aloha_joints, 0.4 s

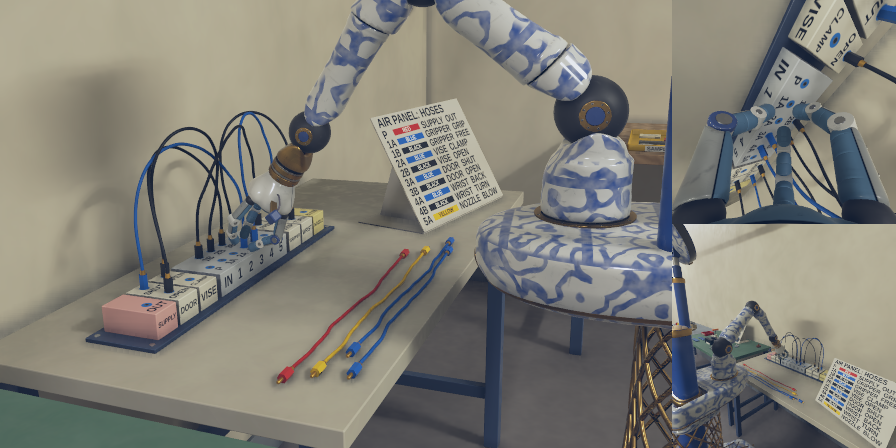R joints -5 45 -7 103 1 -2 7, 667 -14 108, 56 -6 -82, 82 -9 57, 24, tips 0 -20 146, 17 10 147, -17 10 147. Torso joints 595. Base. Camera 110 1279 530, 27 -92 -27, -96 -27 -3
[-0.095, 0.780, -0.118, 1.803, 0.019, -0.035, 0.127, 0.17, 0.000, -0.020, 0.146, 0.017, 0.010, 0.147, -0.017, 0.010, 0.147, 0.595, 0.000, 0.000, 0.000]

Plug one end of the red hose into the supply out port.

[-0.142, 0.720, -0.087, 1.769, 0.058, 0.294, 0.162, 0.17, 0.000, -0.020, 0.147, 0.017, 0.010, 0.147, -0.018, 0.010, 0.147, 0.595, 0.000, 0.000, 0.000]
